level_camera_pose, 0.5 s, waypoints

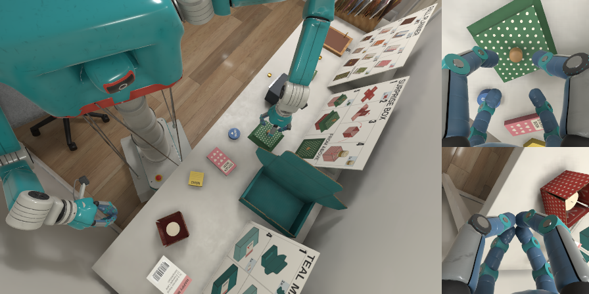R -278 745 47, 51 86 0, 61 -37 -70, 4, tips 0 -9 123, 9 0 124, 0 9 124, -9 0 124. L 255 758 373, 0 100 0, 93 1 -37, 50, tips 0 31 123, 31 0 123, 0 -32 123, -31 0 123. Base. Camera 856, 7 93 35, 100 -8 0
R431686262551586500561463430004t500500500i500500500m500500500r500500500 L564689343500600500593501463050t500500500i500500500m500500500r500500500 B500500500

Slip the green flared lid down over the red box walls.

R431686262551586500561463430003i499500500m500499500r501500500 L564697343500600500593500463025t500486500i488500500m500512500r513500500
